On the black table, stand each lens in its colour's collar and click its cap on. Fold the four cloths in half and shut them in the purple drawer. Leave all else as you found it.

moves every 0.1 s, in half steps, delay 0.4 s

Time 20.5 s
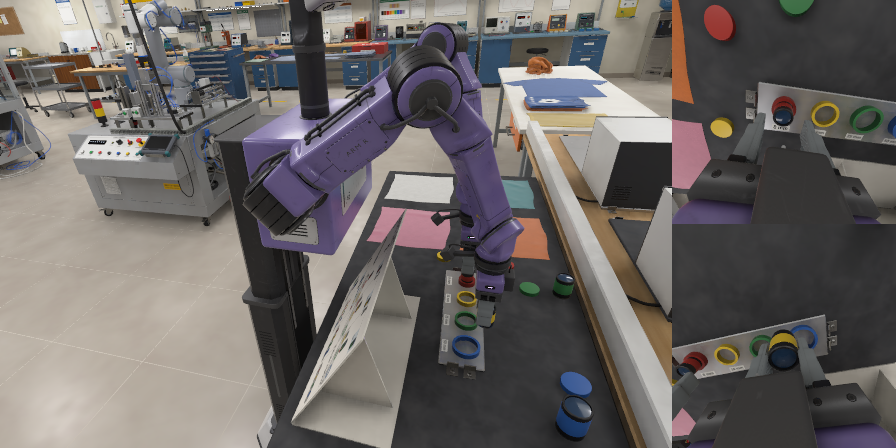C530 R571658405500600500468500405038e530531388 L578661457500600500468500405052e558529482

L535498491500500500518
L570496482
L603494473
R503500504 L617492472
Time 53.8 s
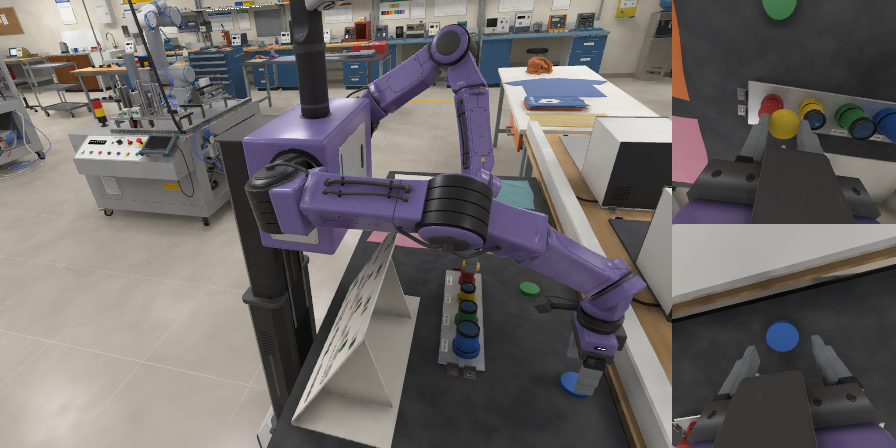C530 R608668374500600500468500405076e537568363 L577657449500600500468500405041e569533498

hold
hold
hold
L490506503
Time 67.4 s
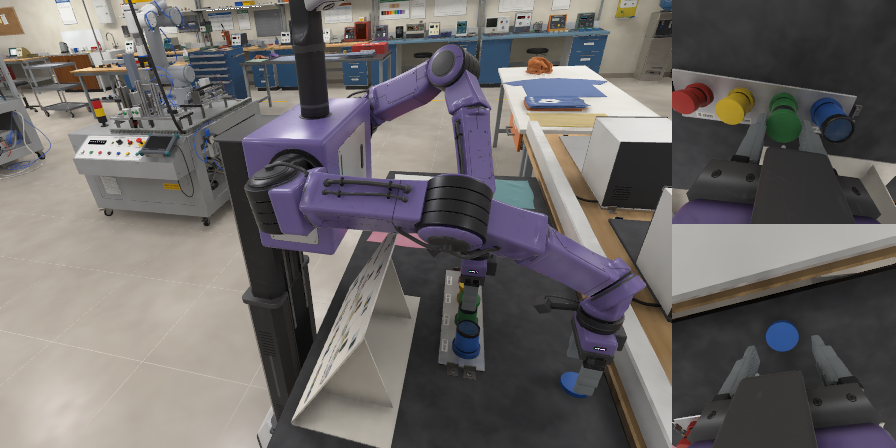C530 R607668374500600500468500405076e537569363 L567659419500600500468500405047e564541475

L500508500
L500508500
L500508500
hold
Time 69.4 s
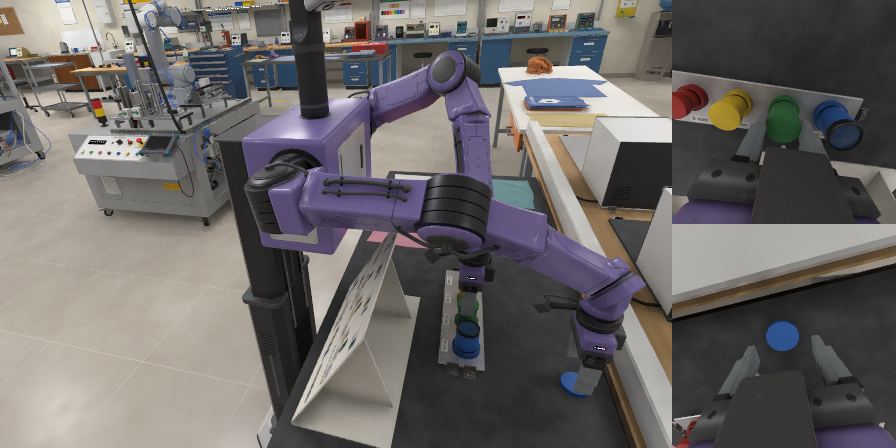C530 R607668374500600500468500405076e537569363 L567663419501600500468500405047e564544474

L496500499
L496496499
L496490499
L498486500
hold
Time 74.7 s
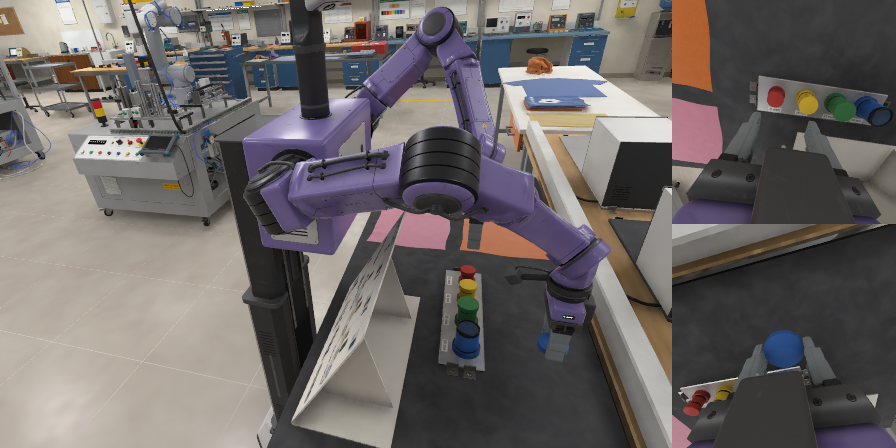C530 R594654381500600500468500405053e530551359 L578638454501600500468500405064e564525510

R424500549e486462512 L528462629
R424498549e486462516 L520472596
R427498544e488464518 L512486557
R446500532e492474515
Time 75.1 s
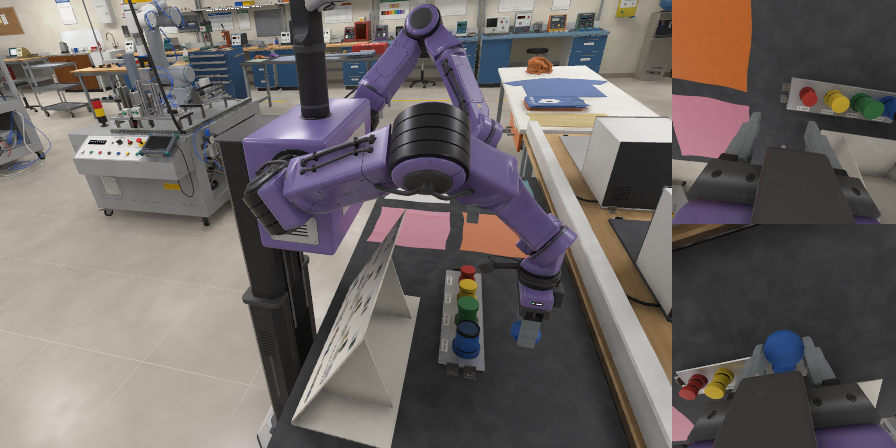C530 R583653387500600500467500405053e526544358 L583632475501600499468500405064e558523532

R466502517e495486509
hold
L500500500500500500500
L500498502
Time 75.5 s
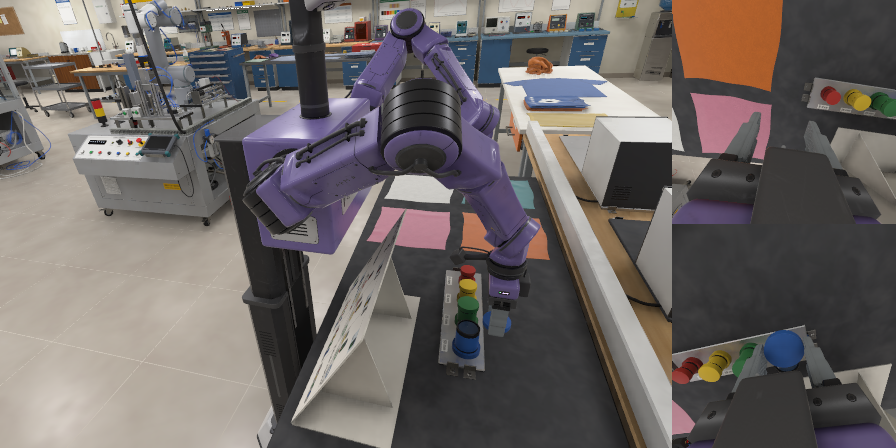C530 R572652395500600500467500405053e524538361 L586628489500600499468499405064e550525548

hold
hold
R487506506
R473512512
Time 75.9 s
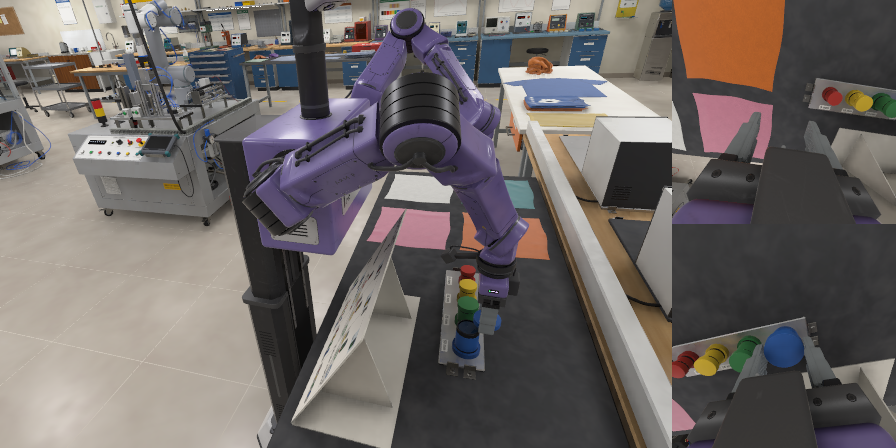C530 R569653396500600500468500405053e524536362 L586628489500600500468500405064e550525548

R460516518
R456516518
R464516515
R475516510
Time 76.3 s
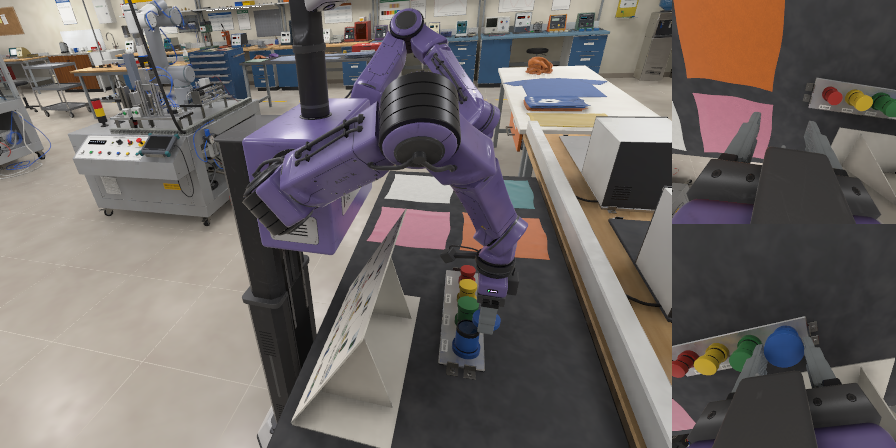C530 R568653397500600500467500405053e524536362 L586627489500600500468500405064e550525549

R484516504
R492514503
R496512501
R496510501
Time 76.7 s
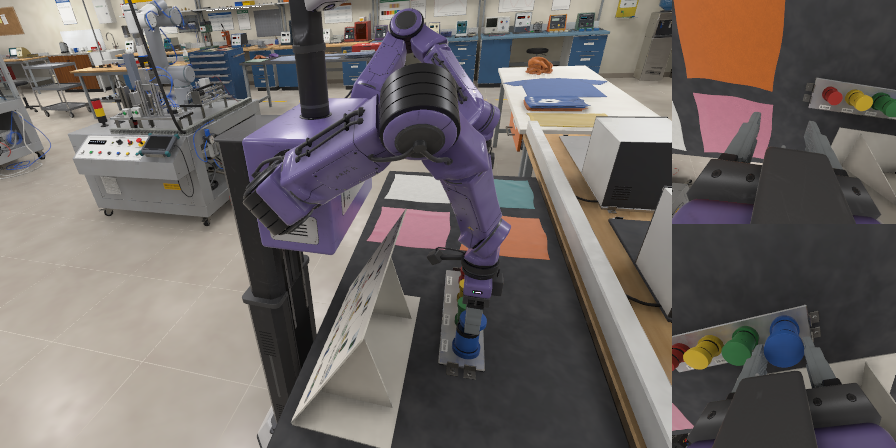C530 R562656399500600500468500405053e524534365 L586627489500600500468500405064e550525549

R498508500
R500508500
R500508500
R500508500
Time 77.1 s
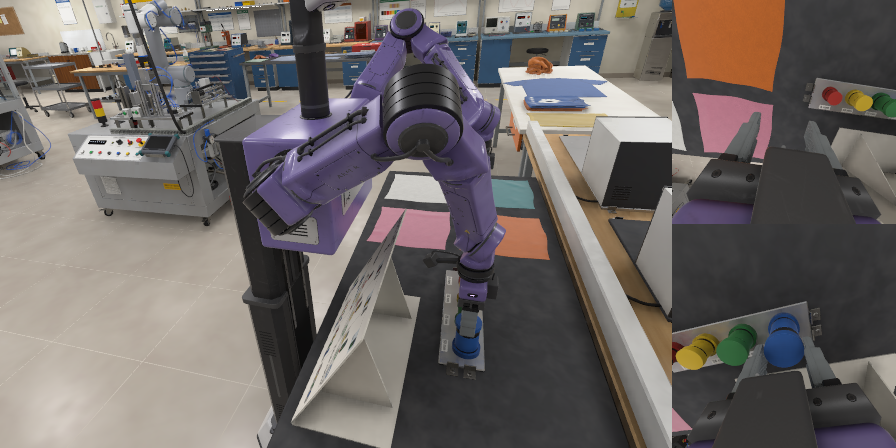C530 R561658400500600500468500405053e525535366 L586627489500600500468500405064e550525549

R500508500
Re504506497
R498506500
hold
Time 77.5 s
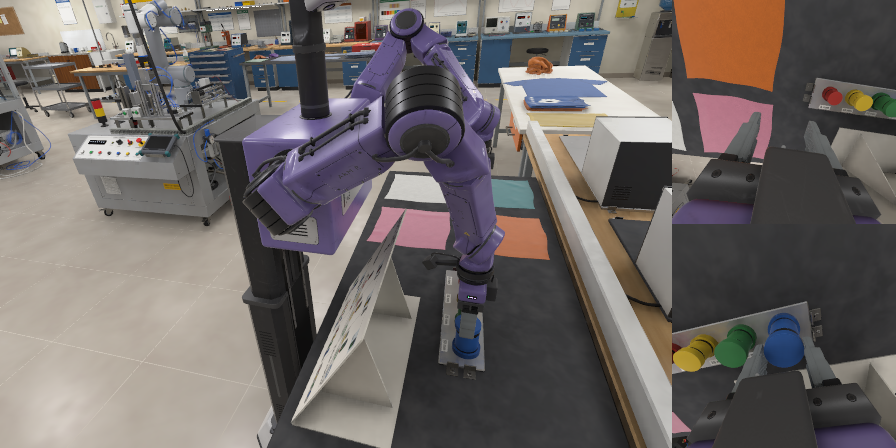C530 R561659400500600500467500405053e526535367 L586627489500600500468500405064e550525549

hold
R500502500
hold
hold
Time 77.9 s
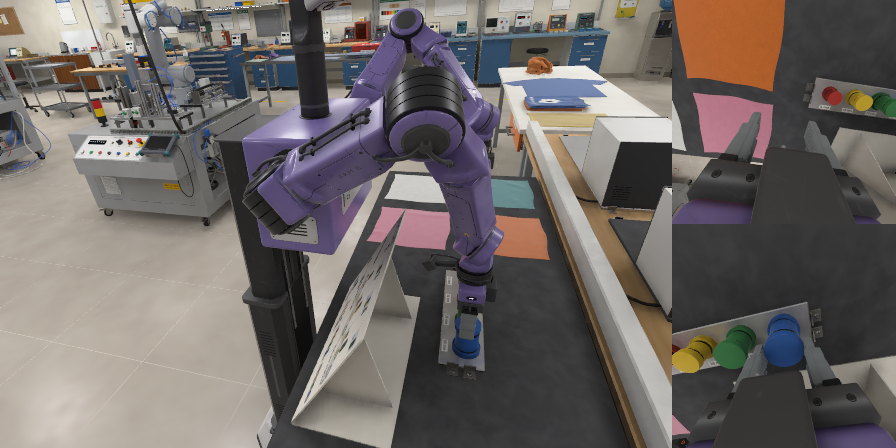C530 R561660400500600500468500405053e526536367 L586627489500600500468500405064e550525549

R500504500500500500490
R500506500
R500508500
R498510500
R498512500
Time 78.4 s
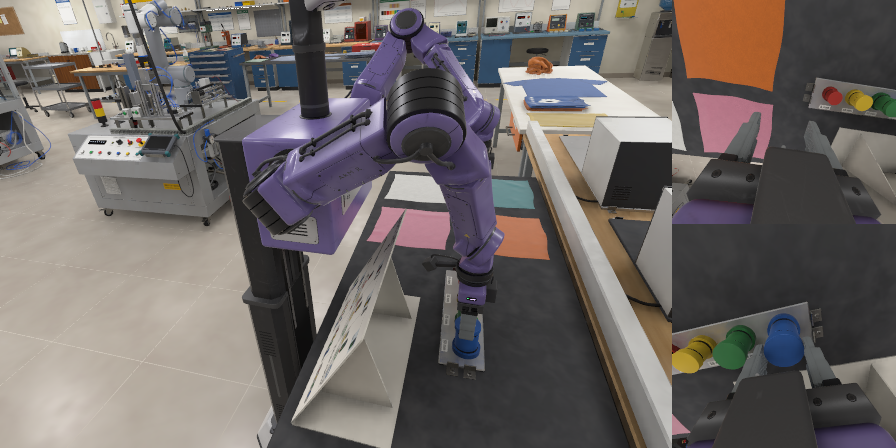C530 R561660400500600500468500405053e526536366 L586627489500600500468500405064e550525549

R498514500
R498516500
R498516500
R498518500
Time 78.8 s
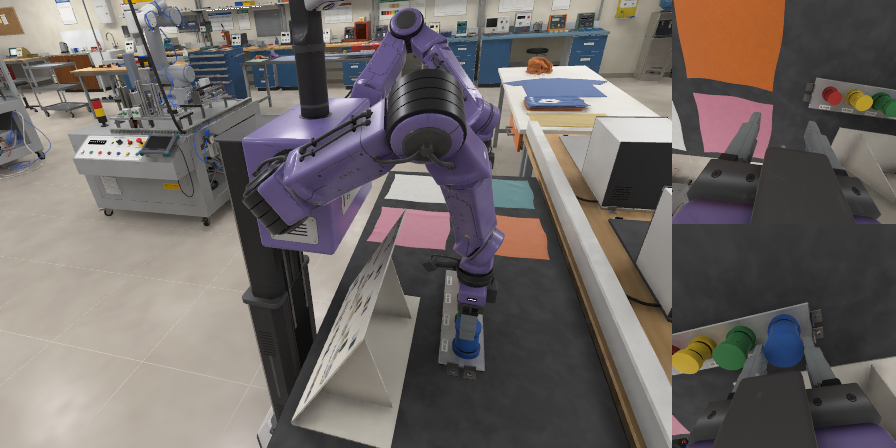C530 R561660400500600500468500405052e527536367 L586627489500600500468500405064e550525549

R498520500
R498522500
hold
hold
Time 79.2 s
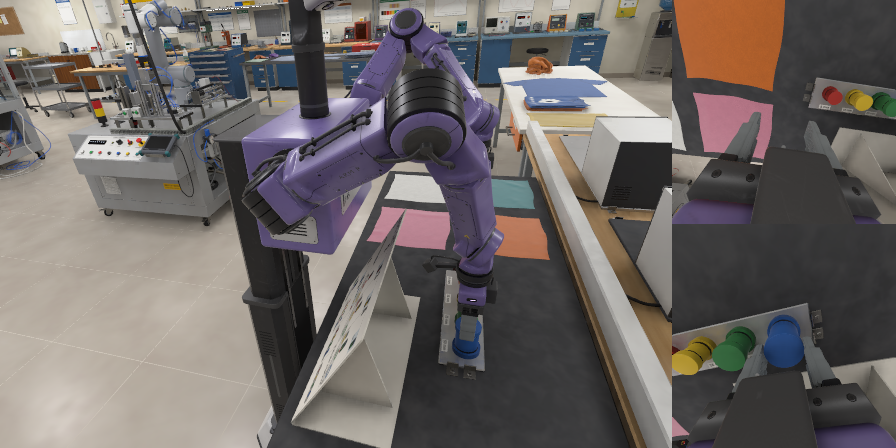C530 R561660400501600500468500405052e527536367 L586627489500600500468500405064e550525549

hold
hold
R498510500
R498504500
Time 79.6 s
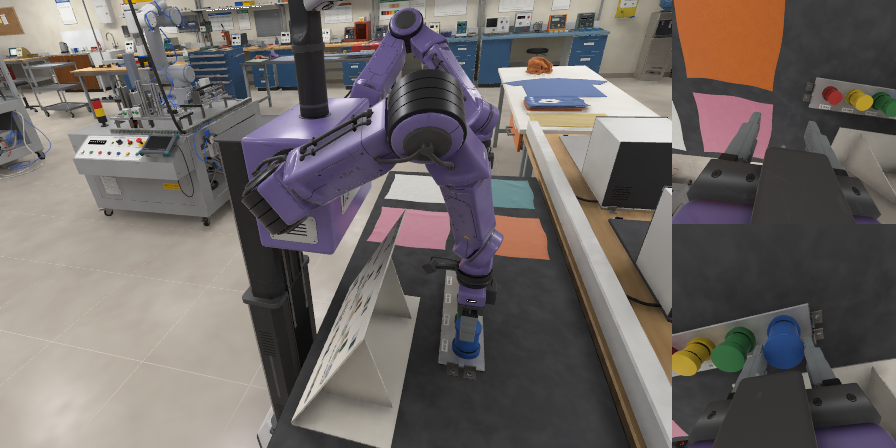C530 R561661400501600500468500405052e527537367 L586627490500600500468500405064e550525549

R498500500
R498496502
R498490502
R498486502
R498486500 L498500500
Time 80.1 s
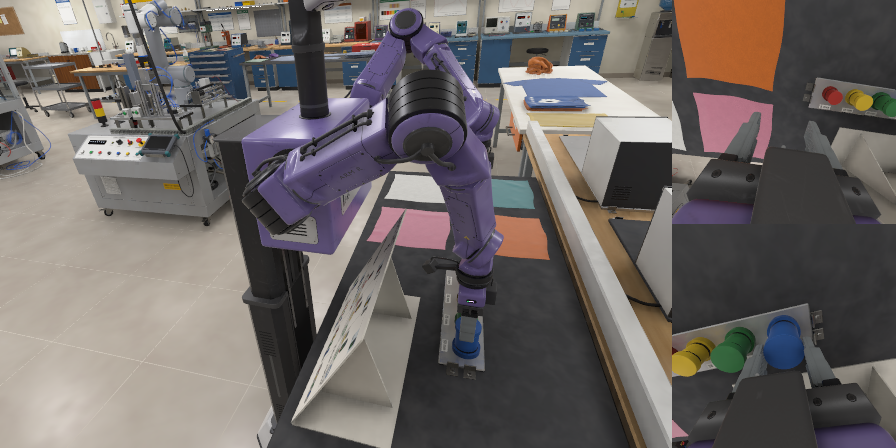C530 R561661400500600500468500405052e527537367 L586627490500600500468500405064e550525549

R498490500
hold
hold
hold
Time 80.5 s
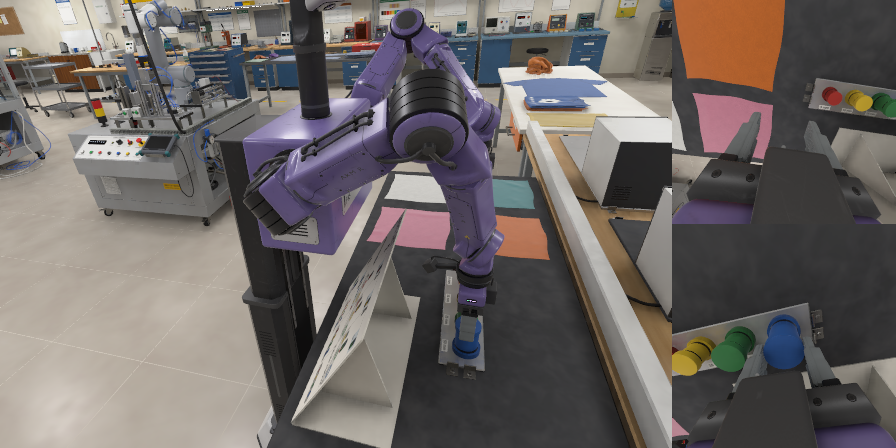C530 R561661400500600500468500405052e527536367 L587627489500600500468500405064e550525549

R500502500
R500504500
R500506500
R498508500500500500516
Re502506498
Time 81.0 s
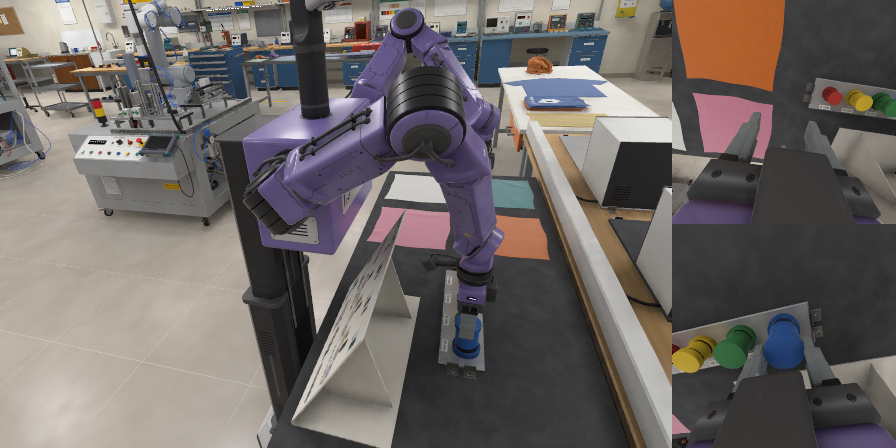C530 R561660400500600500468500405052e526535367 L586628489500600500468500405064e550525549

hold
hold
R500498500
R500490500
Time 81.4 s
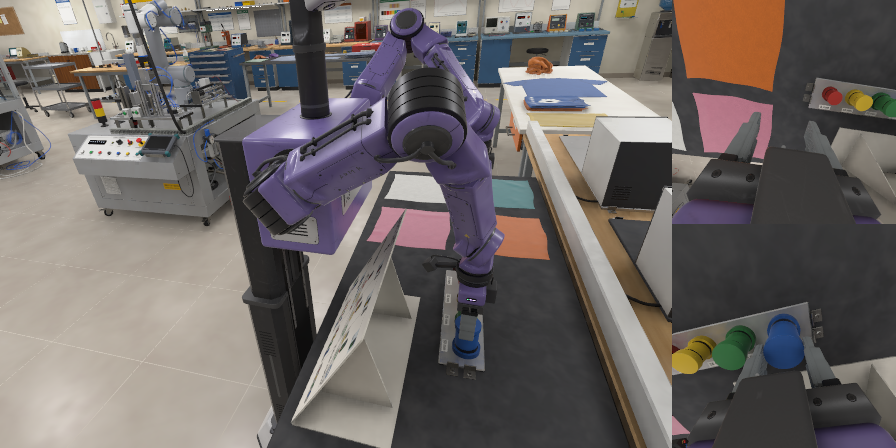C530 R561660400500600500468500405054e527536367 L586628489500600500468500405064e550525549

R502478500
R500470500
R500466500
R500474500
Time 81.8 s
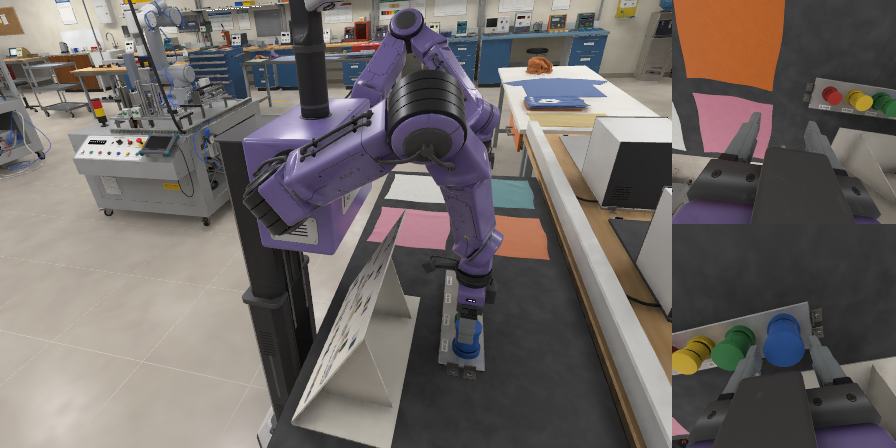C530 R560661400500600500467500405068e527536367 L586627489500600500468500405064e550525549

hold
hold
R500498500500500500460
R500498500500500500460
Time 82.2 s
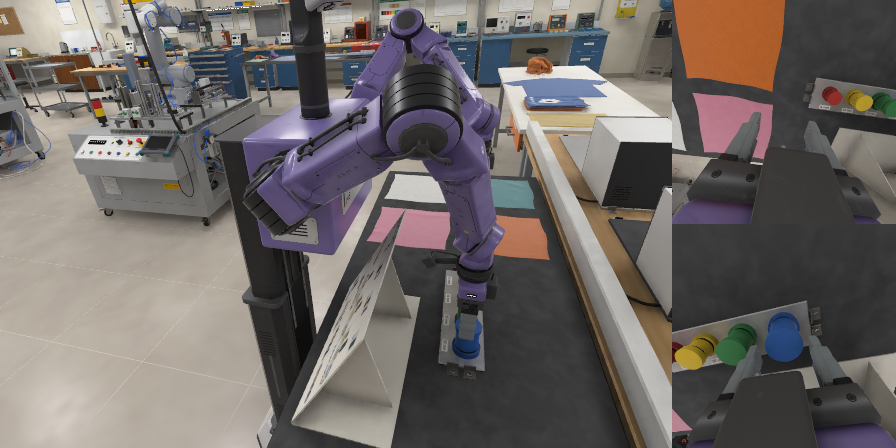C530 R560657400500600500468500405068e525534366 L586628489500600500468500405064e550525549

R500500500500500500467
hold
R500500500
hold
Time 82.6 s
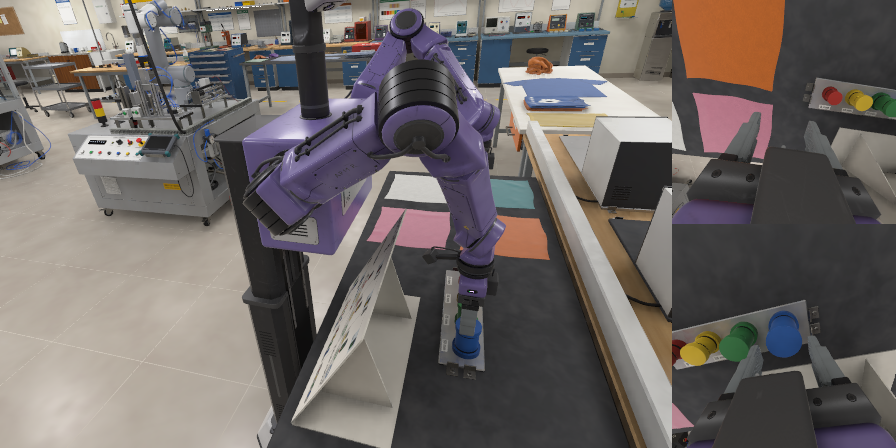C530 R561655400500600500468500405051e524533365 L586628489500600500468500405064e550525549

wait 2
R500504500
R500508500
R500512498
R500514498
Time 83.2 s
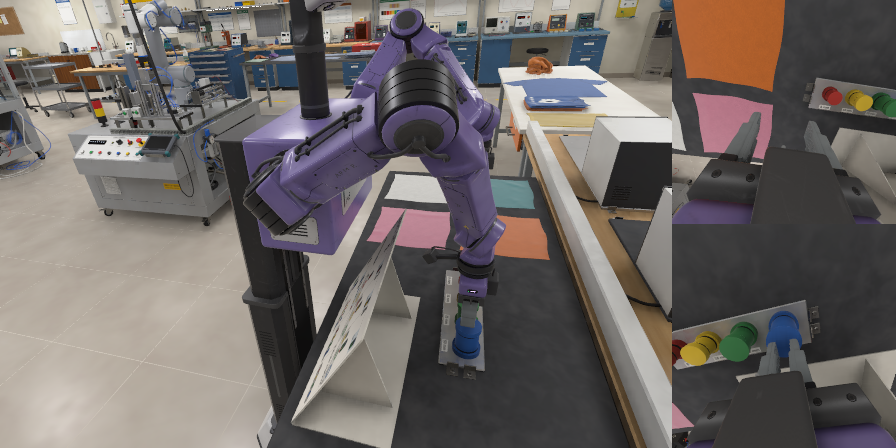C530 R561655400500600500468500405018e524533365 L586628489500600500468500405064e550525549

R500514500
R500514500
R500514500
R500512500e508512499
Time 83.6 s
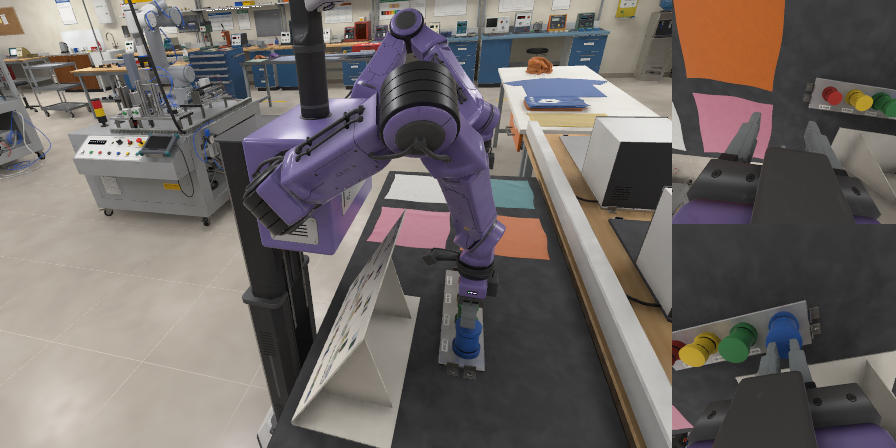C530 R561656400500600500468500405018e524534366 L586628489500600500468500405064e550525549

R500516500
R500520500
R500522500
R500526500
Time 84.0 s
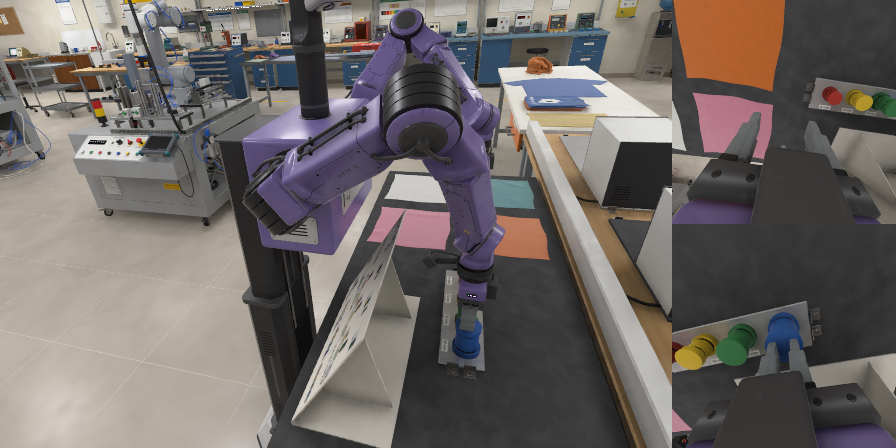C530 R561658400500600500468500405018e525535366 L586627489500600500468500405064e550525549

R500530500
R500534500
hold
hold
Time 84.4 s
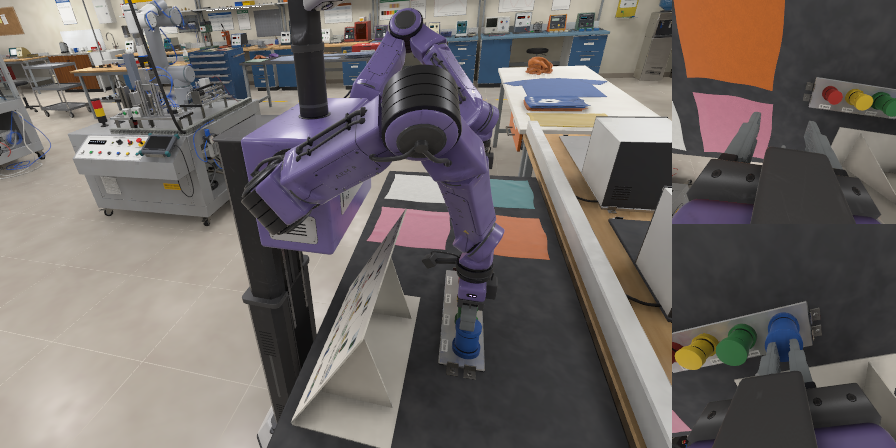C530 R561658400500600500468500405018e525535366 L586627490501600500468500405064e550525549

hold
R500526500
R500516500
R500508500
R500498500
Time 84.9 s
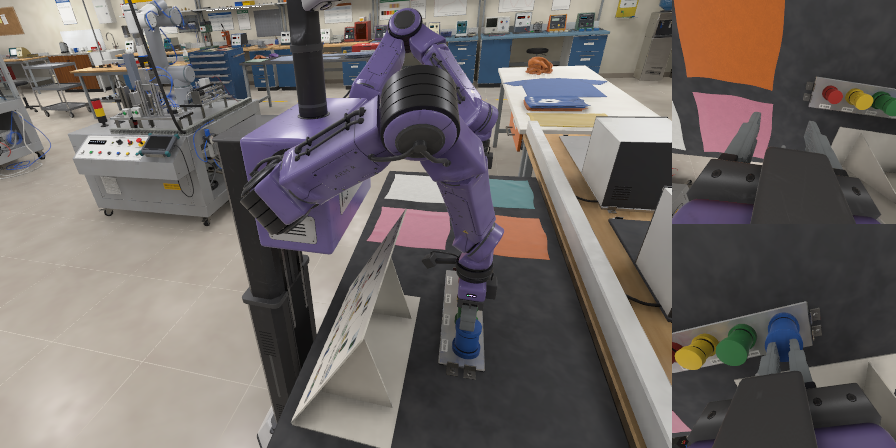C530 R561658400500600500468500405018e526535366 L585627490501600500468500405064e550525548

R500488500
R500480500
hold
R498486500
hold
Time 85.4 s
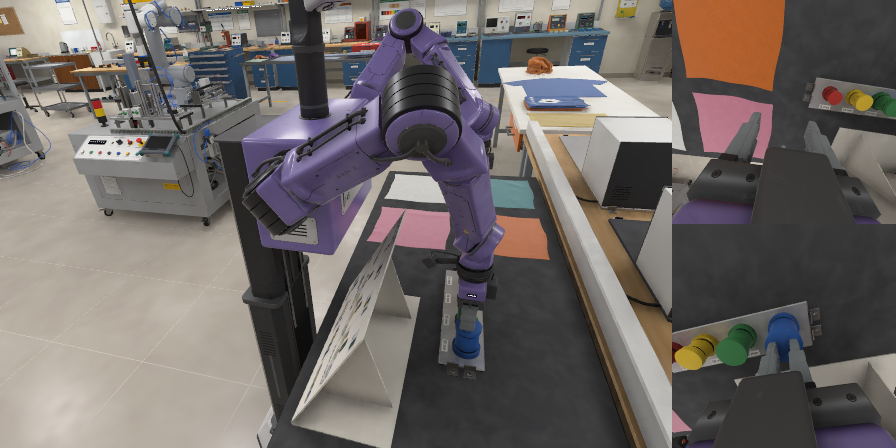C530 R561658400500600500468500405018e525535366 L586628489500600500468500405064e550525549

hold
hold
R501472494e481488482 L499484494
R502442488e462476471 L496466488
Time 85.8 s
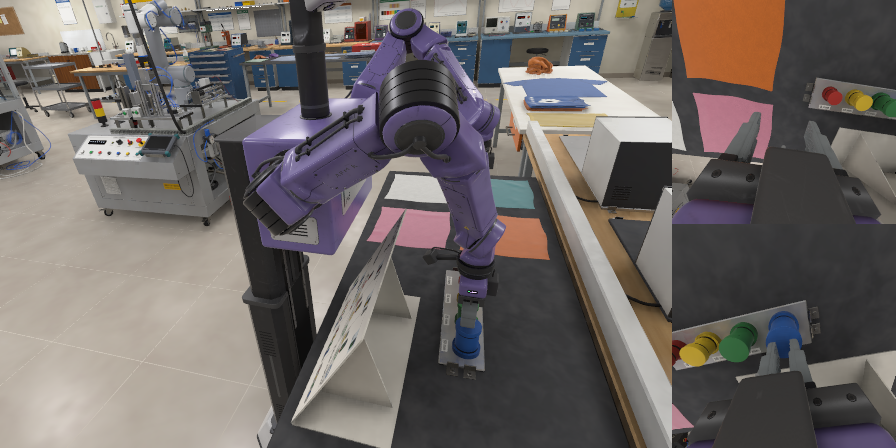C530 R561655400500600500467500405018e524533366 L586627489500600500468500405064e550525549

R505416481e444466463 L494448483
R505406477e436464464 L491442479
R505404477e435466467 L491440477
R503402475500500500527e433468469 L493440479
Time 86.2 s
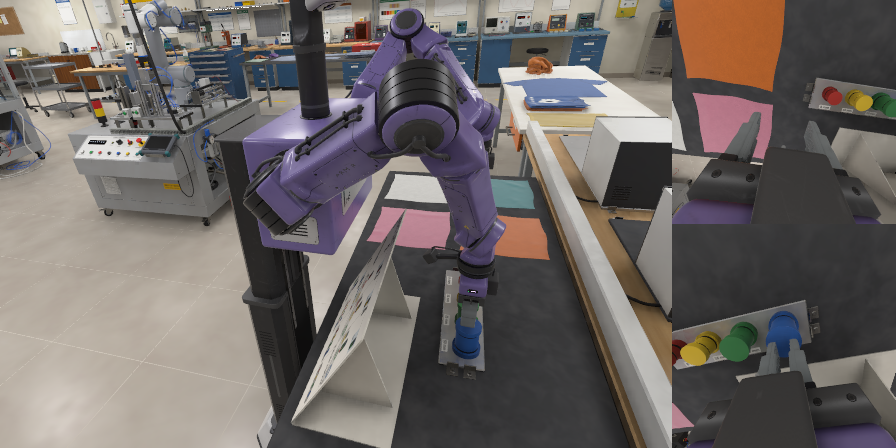C530 R561655400500600500468500405018e523533365 L586627489500600500468500405064e550525549

R498400468e427470466 L493440479
R492398459e418472463 L493440479
R485396452e412476464 L491440479e488492502
R483394448e410480466 L491440479e495502509
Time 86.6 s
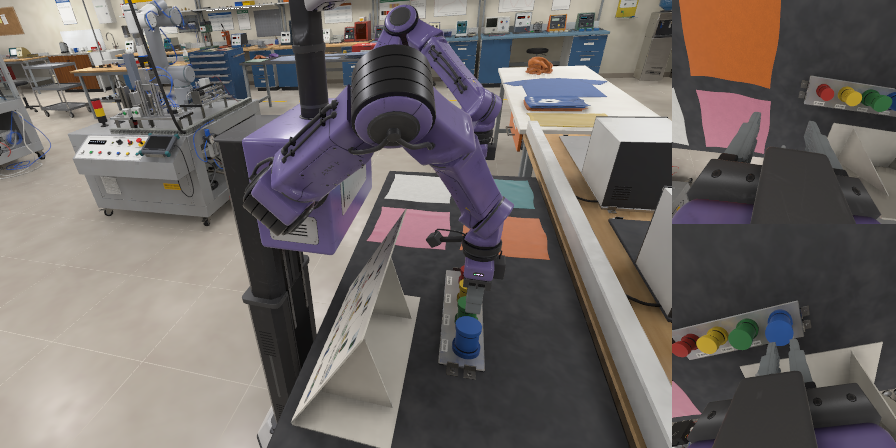C530 R561641397500600500467500405018e514528360 L585619486501600500468500405064e546523548

R480394446e411484470 L493440479e502510514
R480394446e414488474 L493444481e504512514
R480394446e418492477 L496460486e505510509
R483400448e428500476 Le505506505
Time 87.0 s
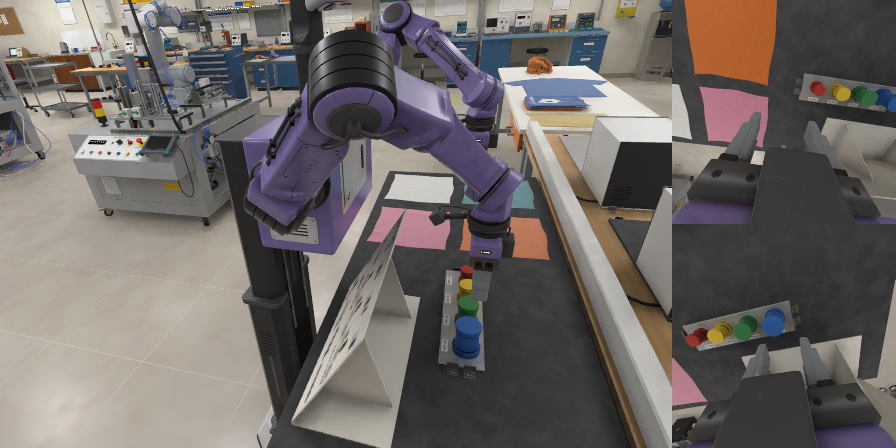C530 R561626391501600500467500405045e502523354 L584610483500600500468500405064e543520548

R487426461e449504481 L497490496
hold
hold
R499494496
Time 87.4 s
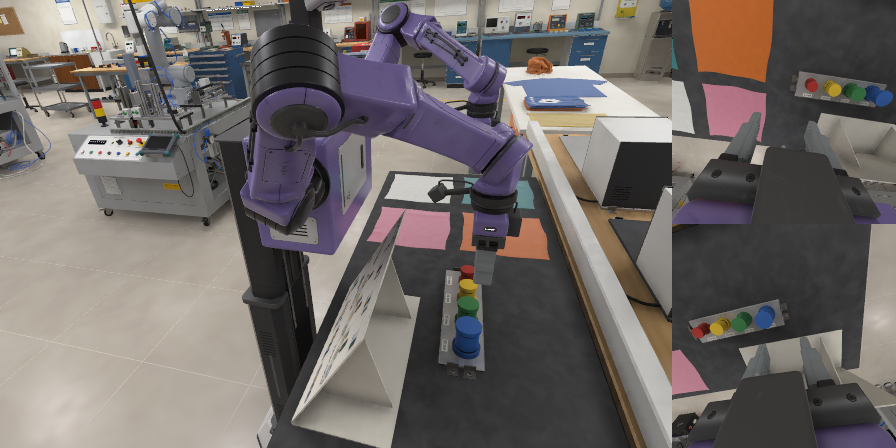C530 R558610383501600500467501405045e488521350 L583601480500600500468500405064e543522550

hold
hold
hold
B499500497
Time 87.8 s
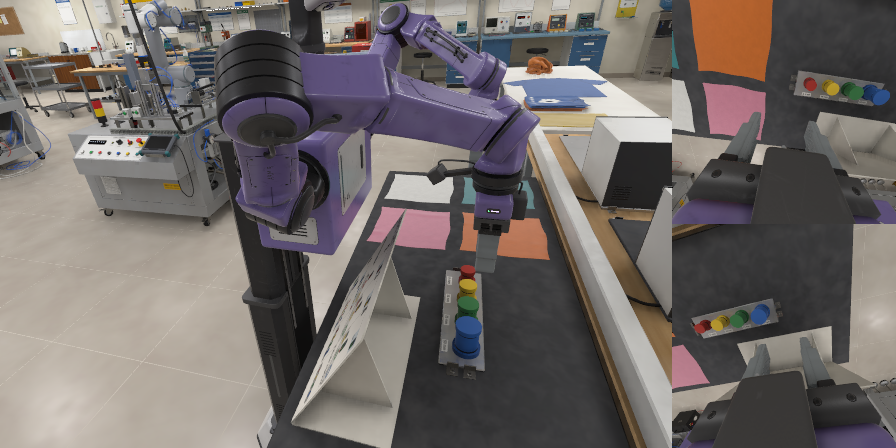C530 R556600378501600500467501405045e482521347 L583600480500600500468500405064e543522550

B497500491
B495500483
B493500475
L498500498 B491500468
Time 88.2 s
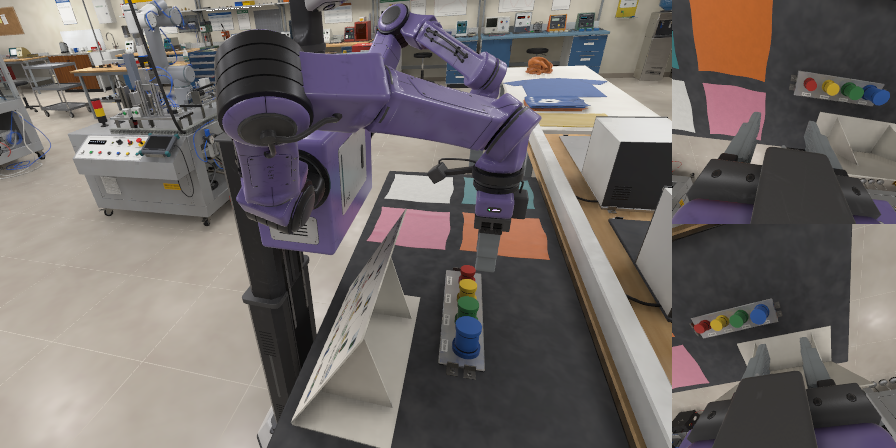C530 R556600378500600500467500405045e482521347 L583600480500600500468500405064e543522550

B488500462
R498500498 L500500498 B486501456
B485501450
B483501444
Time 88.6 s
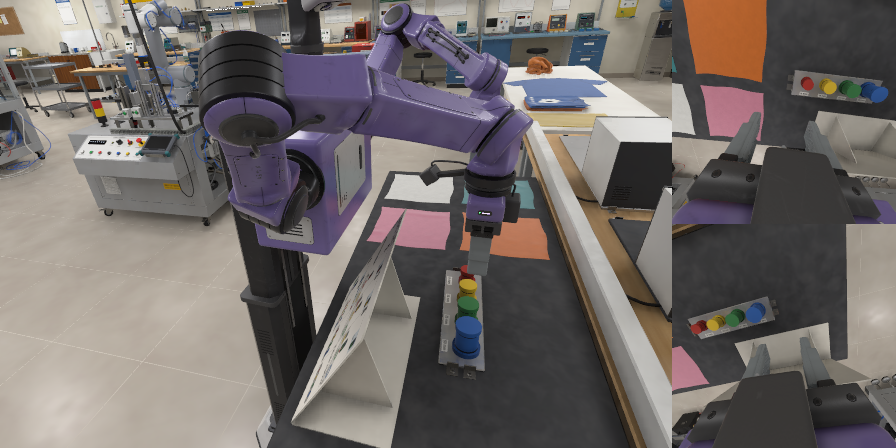C530 R551600376500600500464500407045e475521348 L582600476500600500464500407064e545522548

B481501439
R498500500 B480501434
B479501429
L498500498 B477502425
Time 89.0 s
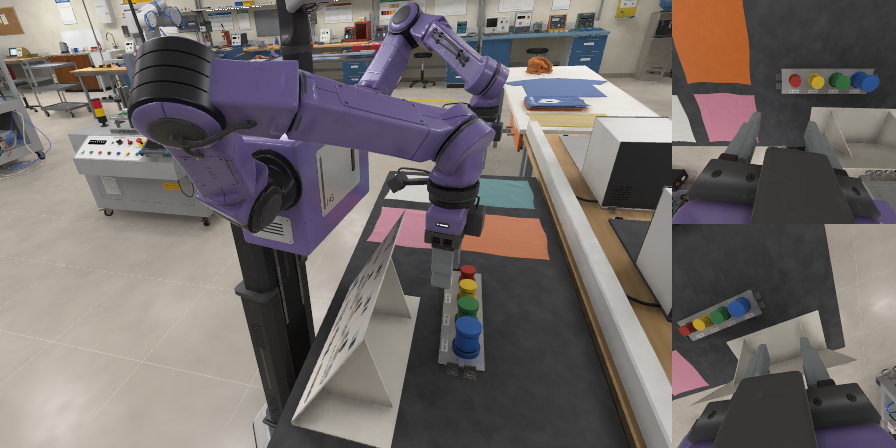C530 R535600369500600500452500412045e457521350 L579600464500600500453500412064e551522540

B475502421
B475502418
B474502416
B474502413
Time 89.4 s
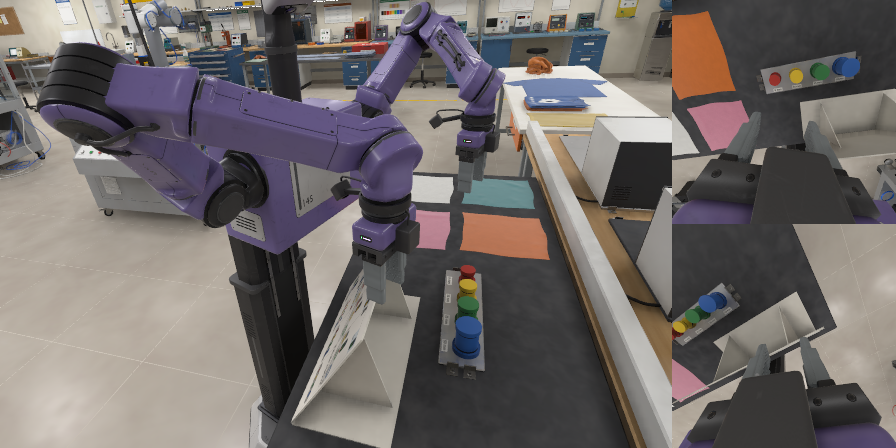C530 R510600362500600500437500422045e429521359 L570600448500600500437500422064e557522528

R500500500 B473502412
B473503411
B472503410
L500498502500502500500 B473503412
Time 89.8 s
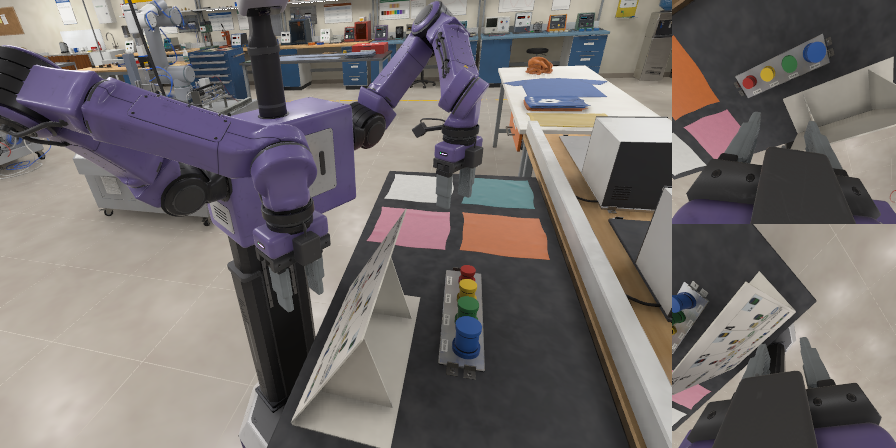C530 R477600361500600500421500439045e398521376 L555600431500600500421500439064e561522511

B473502414
B474503415
B474503415
B475502417
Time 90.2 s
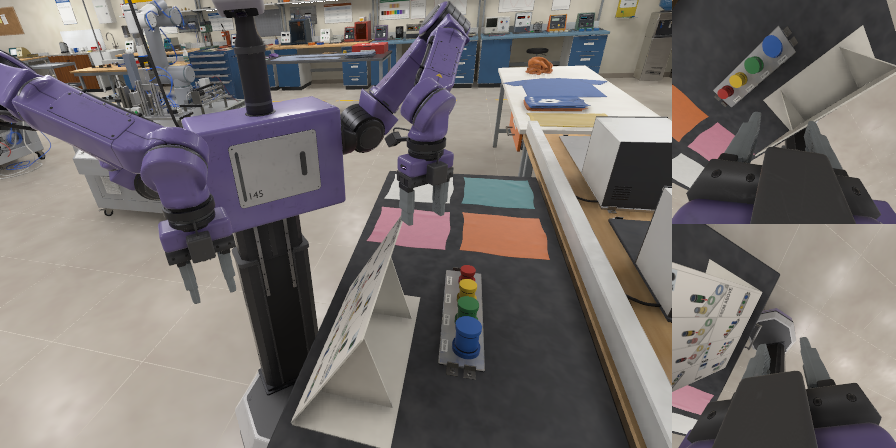C530 R441600368500600500408500462045e369521404 L535600415500600500408500461064e561522492

B475502422
B476502424
B478502427
B480502433
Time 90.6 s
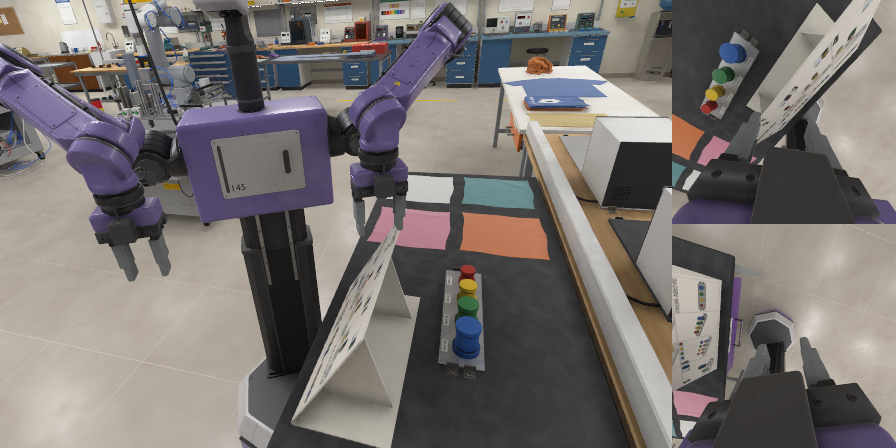C530 R410600385500600500401500486045e348521437 L512600407500600500401500486064e557522474

B481502438
B482502443
R502500500 B484502448
L502500502 B486501454
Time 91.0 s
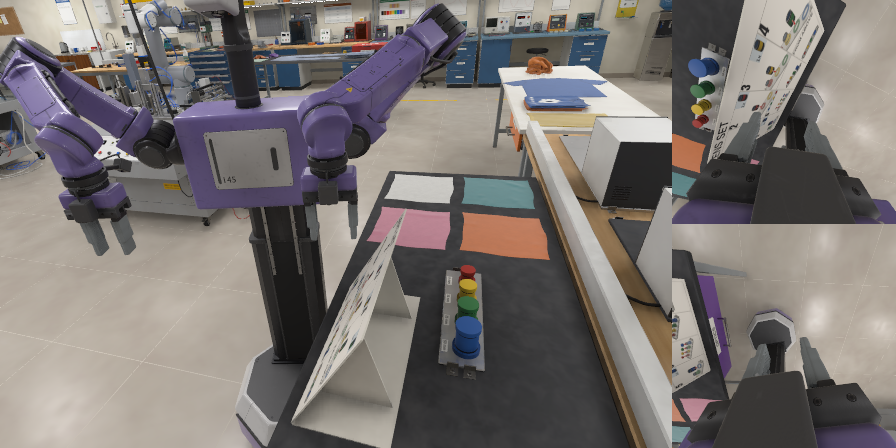C530 R386600405500600500400500508045e337521469 L491600404500600500400500508064e549522460

L502500500500498500500 B488501460
R502500498 B490501467
B492501473
R502500498 L502500500 B494501480
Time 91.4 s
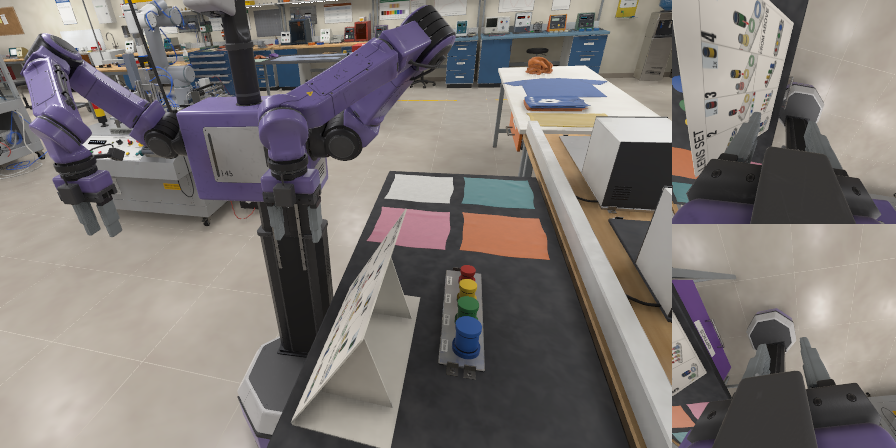C530 R371600424500600500403500525045e334521495 L475600405500600500403500525064e542522450

L502500500 B497501486
R502500498 B498501493
B492501497
B479501498
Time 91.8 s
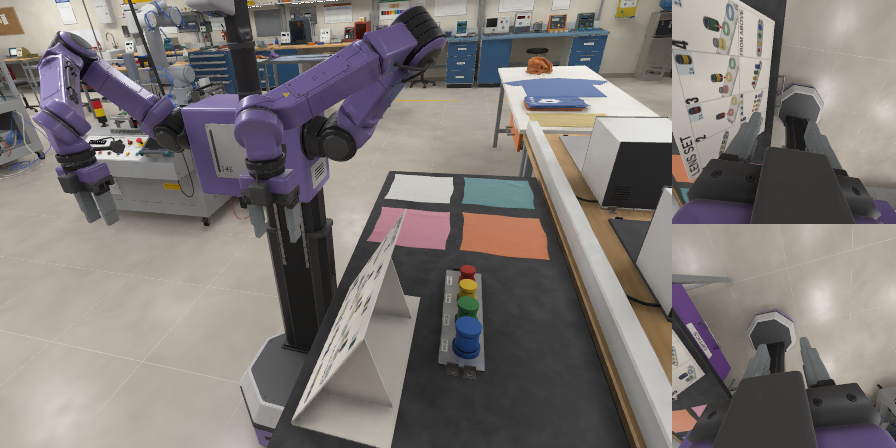C530 R364600436500600500406500534045e335521511 L465600407500600500406500534064e536522446

B463501501
B451500506
L506494515 B443500507
B443500506
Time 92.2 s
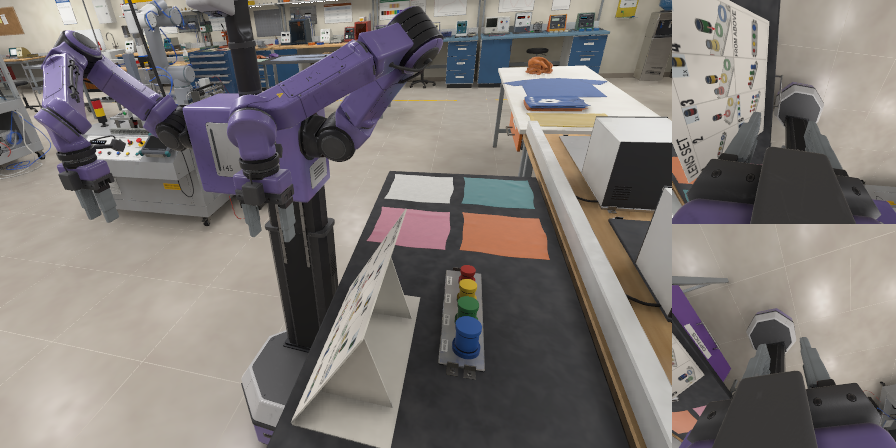C530 R363600439500600500407500537045e335521515 L463600408500600500407500536064e535522445

B448500506
B459499506
B474499506
hold
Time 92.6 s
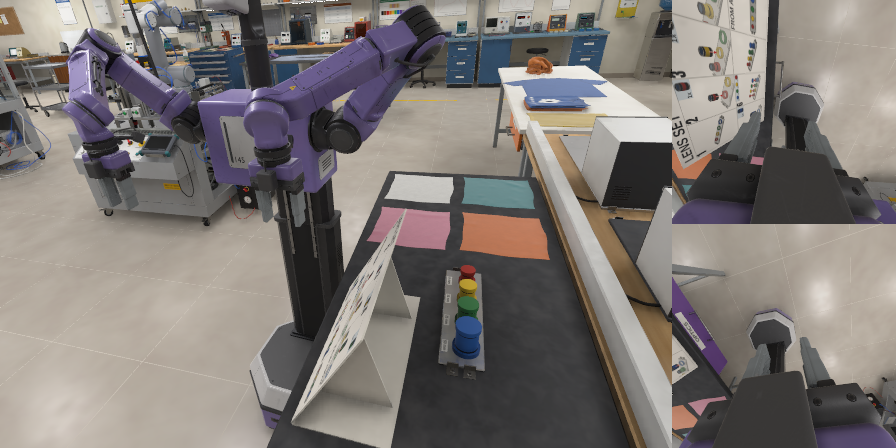C530 R367600454500600500407500537045e342521533 L467600422500600500407500537064e541522461

hold
hold
hold
hold
